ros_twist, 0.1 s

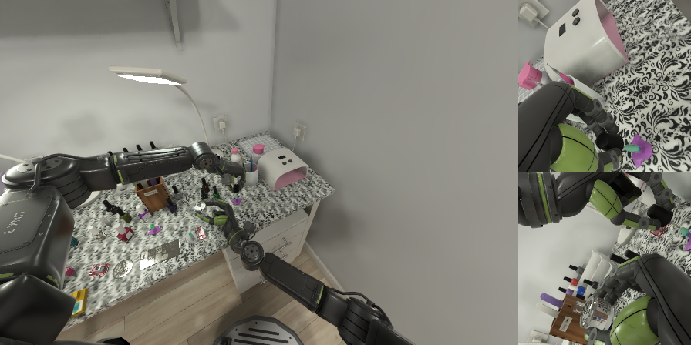R 425 240 849, 7 99 15, 99 -5 -13, 30, tips 16 22 124, 24 67 125, 7 67 125, -10 43 56, -22 42 51. L 554 156 826, 1 6 -100, -74 67 4, 15, tips 16 -29 124, 24 -58 126, 7 -60 125, -10 -43 56, -22 -42 51. Base. Head 7 42. Camera 105 12 1330, 73 9 -68, 12 -99 0

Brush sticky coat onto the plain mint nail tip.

right_twist: {linear: {x: 0.000, y: 0.000, z: 0.000}, angular: {x: 0.00, y: 0.00, z: 0.00}}
right_gripper: {position: 0.015}
right_thumb: {thumb_x: 0.000, thumb_y: 0.000, thumb_z: 0.000}
right_index: {index_x: 0.000, index_y: 0.000, index_z: 0.000}
right_middle: {middle_x: 0.000, middle_y: 0.000, middle_z: 0.000}
right_ring: {ring_x: 0.000, ring_y: 0.000, ring_z: 0.000}
right_little: {little_x: 0.000, little_y: 0.000, little_z: 0.000}
left_twist: {linear: {x: 0.002, y: -0.004, z: 0.052}, angular: {x: 0.00, y: 0.00, z: 0.00}}
left_gripper: {position: 0.000}
left_thumb: {thumb_x: 0.000, thumb_y: 0.000, thumb_z: 0.000}
left_index: {index_x: 0.000, index_y: 0.000, index_z: 0.000}
left_middle: {middle_x: 0.000, middle_y: 0.000, middle_z: 0.000}
left_ring: {ring_x: 0.000, ring_y: 0.000, ring_z: 0.000}
left_little: {little_x: 0.000, little_y: 0.000, little_z: 0.000}
cmd_vel: {linear: {x: 0.000, y: 0.000}, angular: {z: 0.00}}
head: {pan: 0.00, tilt: 0.00}
